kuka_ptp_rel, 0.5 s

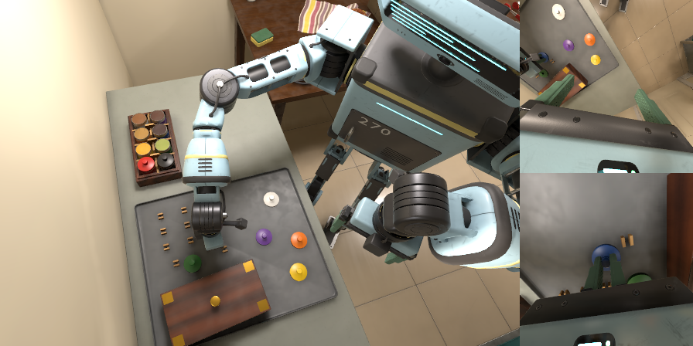R joints 106 39 -111 73 -84 69 -103, 569 -301 24, 0 0 -100, 68 74 0, 14. L joints 123 10 -76 76 -78 109 -110, 480 21 356, 0 -1 -100, 0 100 -1, 110. Torso joints 475. Base. Camera 739 -117 946, -42 -17 -89, -51 86 8

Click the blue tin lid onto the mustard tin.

R: PTP_REL {A1 7.12, A2 4.96, A3 2.24, A4 5.94, A5 1.58, A6 7.53, A7 0.32}
R: GRIP(0.0)
L: PTP_REL {A1 0.01, A2 -0.02, A3 0.00, A4 0.04, A5 0.01, A6 0.00, A7 0.06}
